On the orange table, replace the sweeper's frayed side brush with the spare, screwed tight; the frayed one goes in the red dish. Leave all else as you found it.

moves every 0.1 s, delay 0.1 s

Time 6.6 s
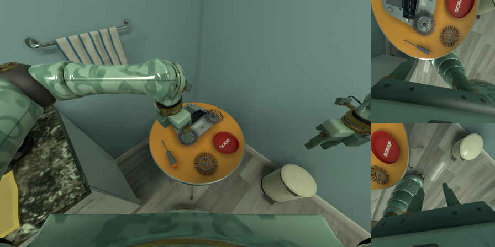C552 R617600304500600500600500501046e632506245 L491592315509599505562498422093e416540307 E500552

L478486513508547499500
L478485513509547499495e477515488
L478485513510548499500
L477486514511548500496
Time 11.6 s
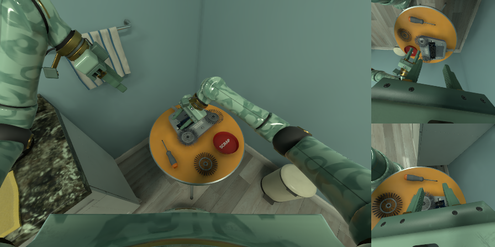C552 R491612338441580490435461566046e578579297 L447562342540589522452500588052e391563289 E500552

R469509480522455482500e451476517
R480509485520458482500e456476512
R488507490517462482500e462478508
R493504494514467483500e467480505
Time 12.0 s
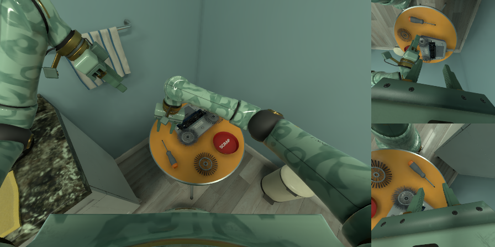C552 R476616330475596488404474491046e557570304 L447562342540589522452500588052e391563289 E500552

R497502497511474485500e473484502
R498500500508480489500
R499499500506486492500
R500499500503493496500
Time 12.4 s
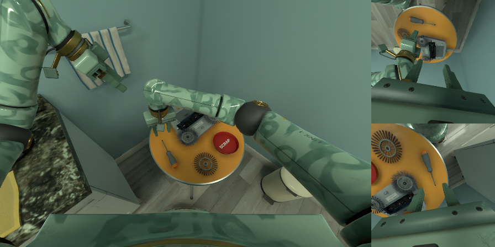C552 R475616329497600498411497455046e545563306 L447562342540589522452500588052e391563289 E500552

R501499500502498498500
hold
R500499499500500500500
hold
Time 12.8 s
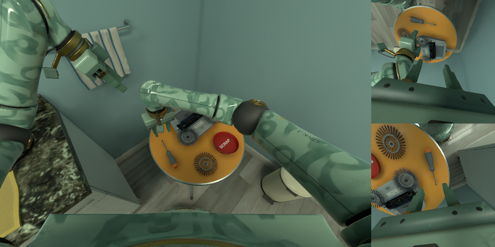C552 R475616329500600500413500452046e543562306 L447562342540589522452500588052e391563289 E500552

R500501500 L500500500
R500506500e501504502 L500505500e492497498
R500514500e501513504 L500514500499500500500e485498497
R500522500e502523505 L500522500e483504497
R500527500e502528505 L500527501e486511497
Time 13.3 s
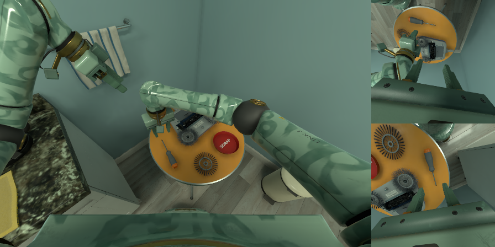C552 R475617329500600500412500452046e543563306 L447563342540589522452500588052e388561288 E500552

R500527500e502527505 L500528500e488514497
R500524499e502524506 L500524499e490515499
R500521499e502522507 L500521499e492514500
R501518499e503520508 L500518499e492512501
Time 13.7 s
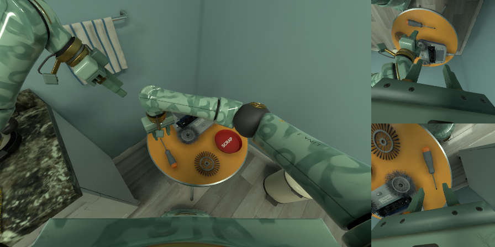C552 R475618326500600500412500452046e544565305 L447565339540589521452501588052e383557283 E500552

R501512500e503515509 L500511499e493508502
Re502506506 Le495502501
R500499499 L501499498
hold
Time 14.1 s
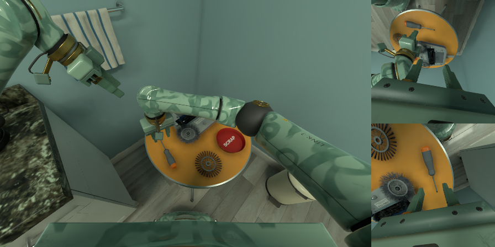C552 R475616322500600500412500452046e545562304 L447562335540589521452501588052e381551280 E500552

hold
R500501500
hold
hold
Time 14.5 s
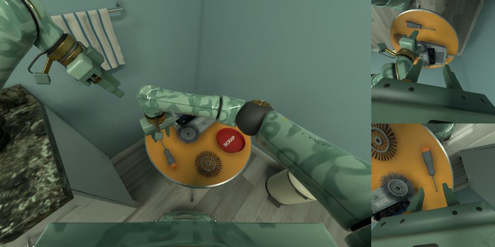C552 R475616323500600500412500452046e545561304 L447562335540589521452500588052e381551280 E500552

hold
hold
R501511500
R501524500500499500497
R502535500
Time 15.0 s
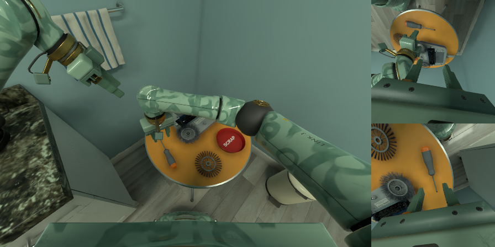C552 R475617323500600500412500452046e545562304 L447562335540589521452501588052e381551280 E500552

R501540500500499501500
R501542499
R500540499
R500535499
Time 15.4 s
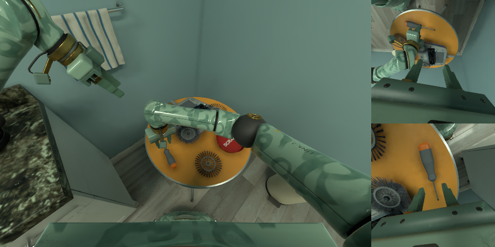C552 R475633323500600499413500450043e544572300 L447562335540589521452501588052e381551280 E500552

R500530499
R500522500
R500513500501500500460
R500505500501500500460
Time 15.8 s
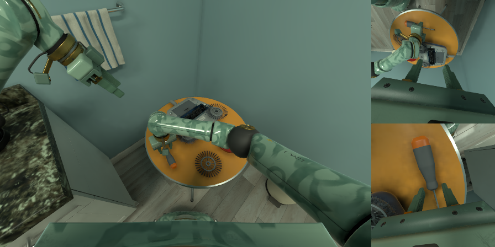C552 R475646323500600499413500450043e541578296 L447562335540589521452500588052e381551280 E500552

R500501499500500500465
hold
R500498499
R500488499
